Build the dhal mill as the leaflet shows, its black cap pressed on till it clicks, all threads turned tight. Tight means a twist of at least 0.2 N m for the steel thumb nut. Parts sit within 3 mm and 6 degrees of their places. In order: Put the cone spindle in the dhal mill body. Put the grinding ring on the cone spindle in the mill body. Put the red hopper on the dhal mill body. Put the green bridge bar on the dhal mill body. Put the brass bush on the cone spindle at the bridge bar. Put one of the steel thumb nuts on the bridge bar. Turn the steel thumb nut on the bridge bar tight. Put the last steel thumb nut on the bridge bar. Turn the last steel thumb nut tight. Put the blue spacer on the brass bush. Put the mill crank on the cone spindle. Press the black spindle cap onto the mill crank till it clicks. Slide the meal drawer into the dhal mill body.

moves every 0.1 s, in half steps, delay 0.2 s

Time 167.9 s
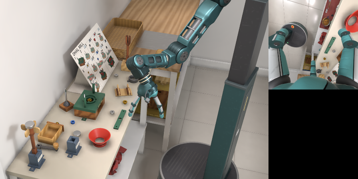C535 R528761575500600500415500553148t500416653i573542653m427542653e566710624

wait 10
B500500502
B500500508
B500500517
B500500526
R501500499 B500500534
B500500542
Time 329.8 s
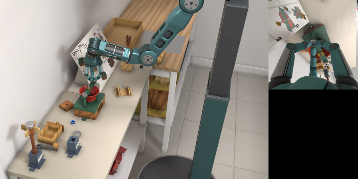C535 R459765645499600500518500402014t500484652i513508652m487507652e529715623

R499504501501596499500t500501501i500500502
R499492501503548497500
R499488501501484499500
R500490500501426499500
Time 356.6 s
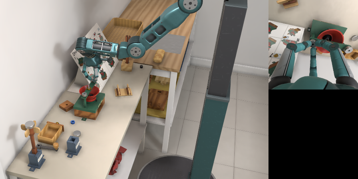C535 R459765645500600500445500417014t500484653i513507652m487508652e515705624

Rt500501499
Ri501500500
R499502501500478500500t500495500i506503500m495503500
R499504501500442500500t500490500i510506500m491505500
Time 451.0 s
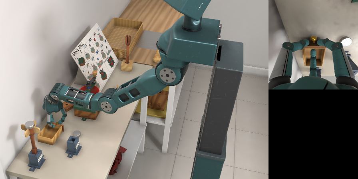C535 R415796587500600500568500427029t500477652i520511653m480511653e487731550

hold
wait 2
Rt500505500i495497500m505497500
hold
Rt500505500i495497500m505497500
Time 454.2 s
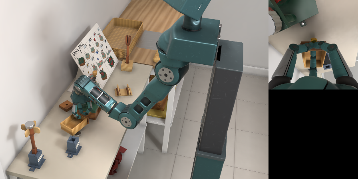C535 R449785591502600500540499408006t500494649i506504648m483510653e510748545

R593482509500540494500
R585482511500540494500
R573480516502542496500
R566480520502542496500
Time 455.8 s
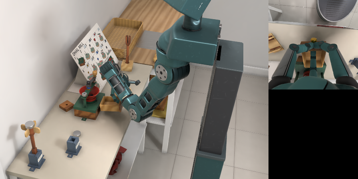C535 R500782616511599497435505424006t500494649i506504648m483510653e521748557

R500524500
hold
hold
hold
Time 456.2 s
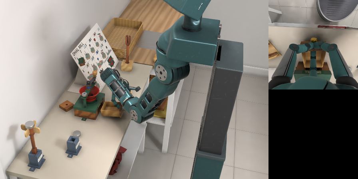C535 R500792618512599497433506426006t500494649i506504648m483510653e522749556

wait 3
R499500501
R494502503500500503500
R490502504500500506500
R490502504500500506500
R491502503
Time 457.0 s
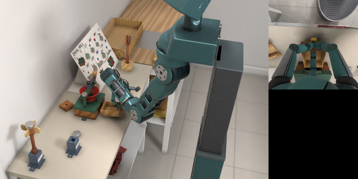C535 R500792618511599497433505426006t500494649i506504648m483510653e522749556

R491502503
R491500503
R494498503
R496498501
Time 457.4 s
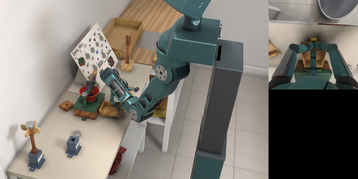C535 R498793619509600497433504426006t500494649i506504648m483510653e521749557

R499496501
R500496503
R500494503
R498496504
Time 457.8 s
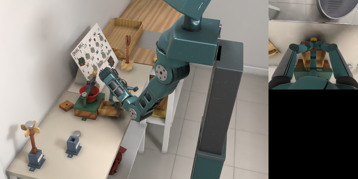C535 R497793619509600497433504426006t500494649i506504648m483510653e521748557

R496498504
R494500503
R493500501
R490500501500500503500
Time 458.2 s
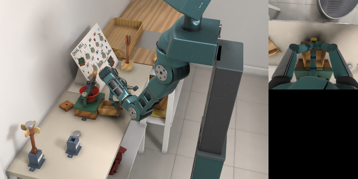C535 R497792620509600497433504426006t500494649i506504648m483510653e520748558

R490502501500500506500
R492506500501502507500
R493506498503502506500
R492506497503502506500
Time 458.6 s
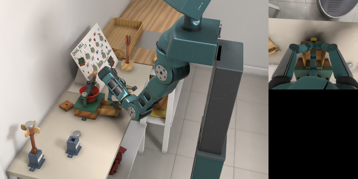C535 R495792620508600497433503426006t500494649i506504648m483510653e519747558

R490506498501502507500
R492506500501502507500
R492506500501504507500
R492504500501502507500
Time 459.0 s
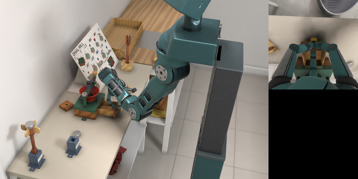C535 R493794620504600498432501427006t500494649i506504648m483510653e520748558

R492504500501502507500
R492504500
R490504501501502504500
R489502502
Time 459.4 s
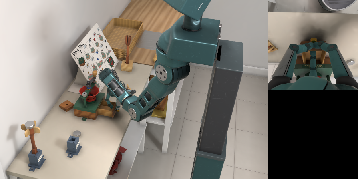C535 R491795620498600499430498428006t500494649i506504648m483510653e520748557

R489500502
R489498502
R489498502
R489500502
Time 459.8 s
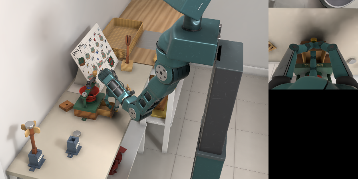C535 R489796620496600499430497429006t500494649i506504648m483510653e520748558

R489500502
R489500502
R489498502
R491498503
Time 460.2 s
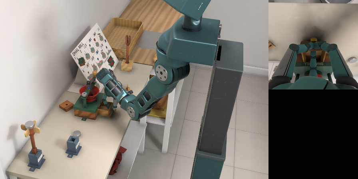C535 R487796621496600499430497429006t500494649i506504648m483510653e518747559

hold
hold
hold
Rt500519486i476486479m536479472
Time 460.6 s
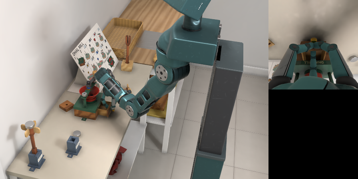C535 R485796622496600499430497429006t500494649i506504648m483510653e517746560

Rt500505495i490494492m522487486
Rt500487502i508505502m503498497
Rt500481504i516509505m495503500
Rt500480504i518510505m495503500
Rt500487502i516509504m494503500
Rt500497500i505503501m498501500
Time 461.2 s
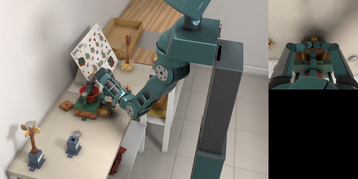C535 R485796622496600499430497429018t500483651i512507649m482510652e517746559

Rt500502500i499500500
hold
hold
hold
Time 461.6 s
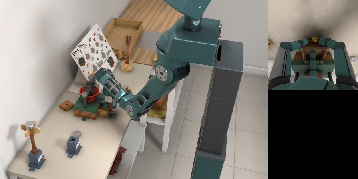C535 R485796622496600499430497429038t500473652i524514653m477513652e517746559

hold
R500488500
R501476499
R513470496501500501500
R526472492501500504500
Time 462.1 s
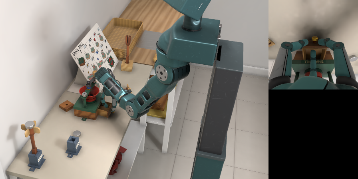C535 R485794622496600499430497429035t500474652i522513653m478513652e517746559

R540482487503500509500
R550492486505500511500
R553502483505500511500
R550510486504500510500
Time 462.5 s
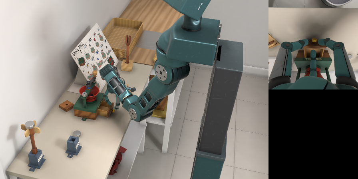C535 R490790620492600501430495429035t500474652i522513653m478513652e521748557

R534528490501500507500
R517542495501500504500
R504548499
R499540501
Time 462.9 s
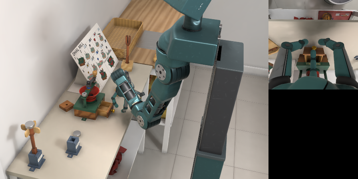C535 R499793617485599504431492429035t500474652i522513653m478513652e530753550

R489524502
R479508504
R471500508
R464502509
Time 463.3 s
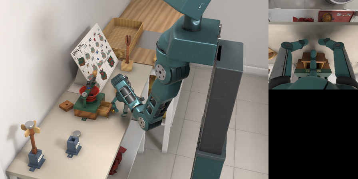C535 R498800617485599504430492429033t500474652i522513653m481511651e531754548

R460502510m494503503
R460502507m492504503
R462504506m489506505
R464504506m488507505
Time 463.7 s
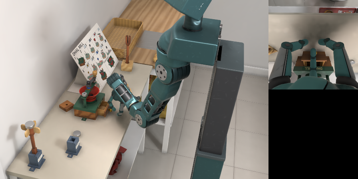C535 R492799619485599504430492429029t500474653i522513653m485509650e527752551

R470506503m487508505
R477506502m487508504
R483506499m488507503
R483506499m489507503
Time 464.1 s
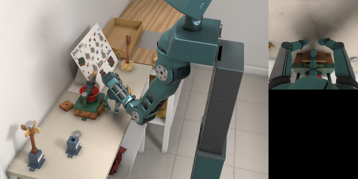C535 R487799621484599505430492429032t500474653i522513653m482511652e524750554

R487504501
R487504501
hold
Rm488507503
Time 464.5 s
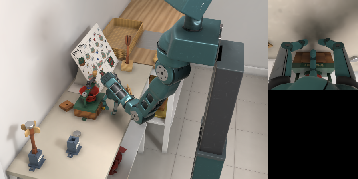C535 R485799621485599504430492429034t500474653i522513653m480512652e522750555

hold
R492504500m486508504
R494504500t500498500i502501500m483510504
R507500496500500497500t500492500i507504500m477513503
R523494492499500496500t500488500i511506500m471517501
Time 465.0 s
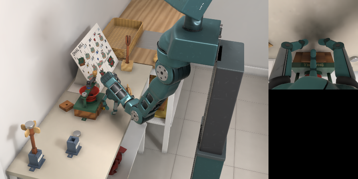C535 R485799621484599504430492429033t500474653i522513653m480511652e522749555

R536476491499500496500m473516499
R543458490497500494500m479512498
R544442489499500493500m494503499
R537432490499500493500m511494500
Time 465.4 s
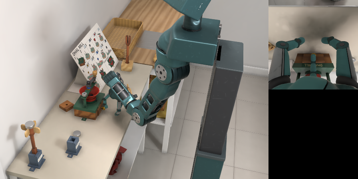C535 R490798620486599504430493429064t500463653i531518653m459524654e525751553

R527428494497500494500m515491500
R516432496497500494500m513492500
R507446499
R501462499
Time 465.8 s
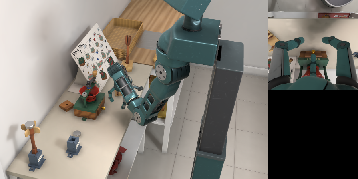C535 R497784618490599503430495429066t500462653i533519653m460523653e526751553

R500480500499500499500
hold
hold
hold
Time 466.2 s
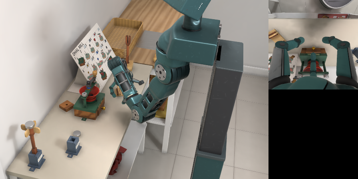C535 R499776617492600502430496429060t500462653i533519653m466519653e524749556

hold
hold
hold
hold
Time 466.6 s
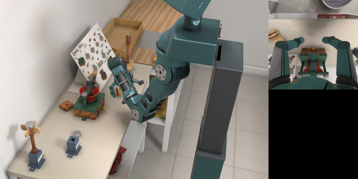C535 R499776617492600502430496429060t500462653i533519653m466519653e524749557

hold
hold
hold
hold
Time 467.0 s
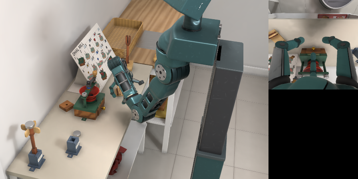C535 R499776617492600502430496429060t500462653i533519653m466519653e524749557

done
